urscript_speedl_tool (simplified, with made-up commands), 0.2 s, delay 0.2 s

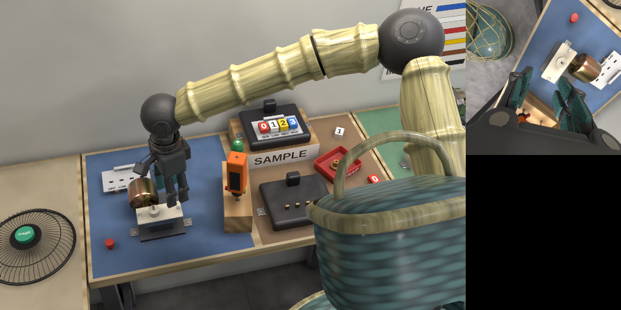R -133 923 783, 1 100 0, -49 0 87, 49. Camera 1950, 1 72 70, 100 -1 0

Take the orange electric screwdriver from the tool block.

speedl(in_tool([-0.105, -0.116, -0.131, 0.00, 0.02, -0.66]), a=5)
rq_move(133)
